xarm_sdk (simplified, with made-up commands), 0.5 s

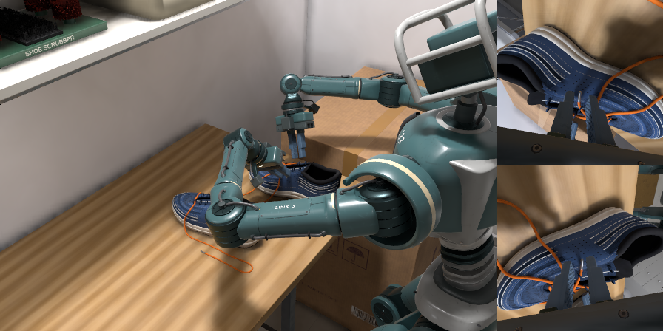R 492 -52 107, -44 31 -84, -90 -15 42, 18. L 467 46 101, -16 -65 -74, 87 27 -42, 17. Base. Camera -278 889 919, 59 -56 -57, -70 -71 -3
right.set_servo_cartesian([491.6, -51.8, 107.2, 153.6, 19.9, -90.0])
right.set_gripper_position(136)
left.set_servo_cartesian([466.9, 45.6, 101.0, -150.3, 31.6, 124.0])
left.set_gripper_position(130)
base.move(0.0, 0.0, 0.0)

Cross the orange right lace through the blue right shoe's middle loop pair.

right.set_servo_cartesian([483.7, -46.4, 93.5, 153.6, 19.9, -90.1])
left.set_servo_cartesian([463.1, 40.6, 90.5, -146.8, 38.7, 129.3])
